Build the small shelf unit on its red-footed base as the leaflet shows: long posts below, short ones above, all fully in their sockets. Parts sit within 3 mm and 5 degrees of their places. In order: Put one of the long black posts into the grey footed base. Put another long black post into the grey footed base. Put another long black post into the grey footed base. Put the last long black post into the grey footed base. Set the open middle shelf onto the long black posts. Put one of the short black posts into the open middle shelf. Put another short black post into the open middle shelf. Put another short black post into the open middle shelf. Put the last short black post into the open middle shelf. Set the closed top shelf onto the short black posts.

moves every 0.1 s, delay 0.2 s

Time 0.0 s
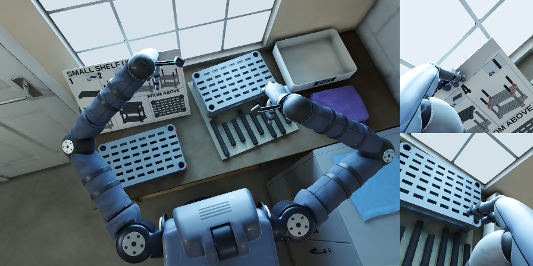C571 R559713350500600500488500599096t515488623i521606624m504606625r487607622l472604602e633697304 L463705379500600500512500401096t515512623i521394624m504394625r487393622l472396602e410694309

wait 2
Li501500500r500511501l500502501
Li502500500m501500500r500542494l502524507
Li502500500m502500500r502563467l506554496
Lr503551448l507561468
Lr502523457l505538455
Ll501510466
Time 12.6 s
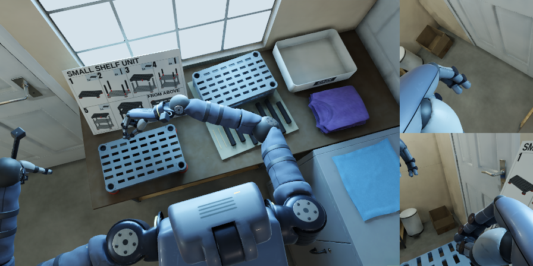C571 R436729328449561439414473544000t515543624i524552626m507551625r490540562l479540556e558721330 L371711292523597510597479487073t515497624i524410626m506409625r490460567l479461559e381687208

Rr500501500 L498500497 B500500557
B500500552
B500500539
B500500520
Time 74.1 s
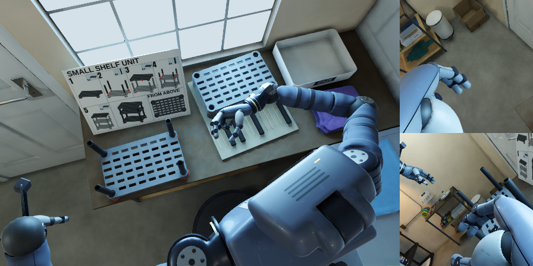C571 R520710320471513405404498528033t515523624i524571626m506571625r490540566l478540559e635708344 L400691251518597517596479520073t515497624i524410626m506409625r490460567l479461559e438667175

B500500514
R501500501 B500500508
L500500501
hold
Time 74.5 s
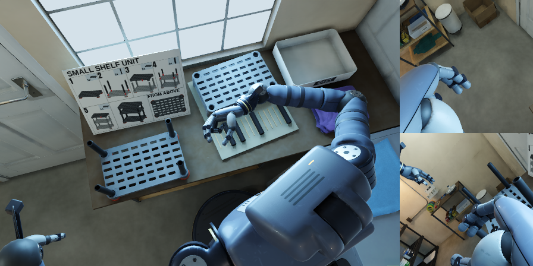C571 R515710318477513404403498523033t515523624i524571626m506571625r490540566l478540559e629708349 L400691241517597518594479526073t515497624i524410626m506409625r490460567l479461559e442667167

hold
hold
R503500509500500498500t500493500i500507500m500507500 L503501504502500500500
R506500520499500495500t500488500i500512500m500512500 L506501510504500501500
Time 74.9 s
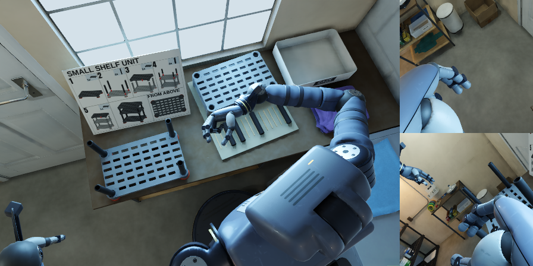C571 R515710318477513403403498522033t515523624i524571626m506571625r490540566l478540559e628708350 L400691240517597518594479527073t515497624i524410626m506409625r490460567l479461559e443667167

R509499534498500491500t500489500i500511500 L510502518506500501500
R512499544498500488500 L514503524507500502500
R513500551498499486500 L515504528509500502500
R514500554498499485500 L516505529510500502500
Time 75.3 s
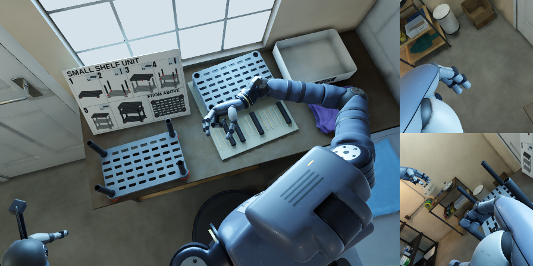C571 R518710328479514403403507523055t515512624i524582626m506582625r490540566l478540559e629703352 L403692246516596525594478526073t515497624i524410626m506409625r490460567l479461559e442667167

R514500554498500485500e492481512 L516505530510500501500
R515500553498501485500 L517505531509500501500
R517500551499503484500 L520505537508500500500
R519500547500506484500 L523506543506500499500
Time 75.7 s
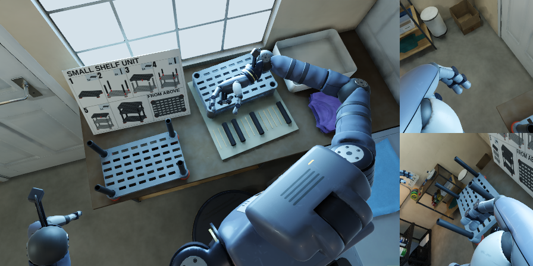C571 R523710348482515403406526522057t515511624i524583626m506583625r490540566l478540559e627698356 L409694257513592536595478523073t515497624i524410626m506409625r490460567l479461559e440667169

R520501540502509484500 L525507547504500498500
R519501533503511485500 L525507549502500498500
R519501527504512486500 L525507549500500497500
R519501525504513486500 L525506549500500496500
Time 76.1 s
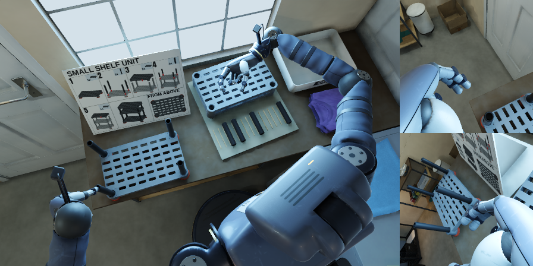C571 R530711368477519405417547529057t515511624i524583626m506583625r490540566l478540559e626691358 L418696275514589544594475521073t515497624i524410626m506409625r490460567l479461559e431666181

R519500524504513486500e508492499 L525507549500500496500e478501562
R519500524504513487500e512483498 L526507549500500497500e483500562
R519500524504513487500 L526506549500501497500
R520499525504513486500 L525506549500501497500
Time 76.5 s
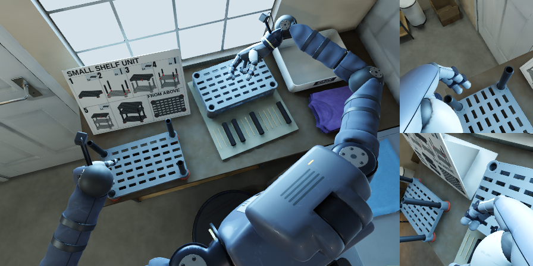C571 R538711380465530411435561546057t515511624i524583626m506583625r490540566l478540559e631686358 L429699296518588544593470521073t515497624i524410626m506409625r490460567l479461559e418668206

R519500524504513486500 L525507549500500497500
R519501524504513486500 L525508549500500497500
R518501524504513486500 L525507549500500496500
R517500524504512486500 L525506549500500496500e511500553
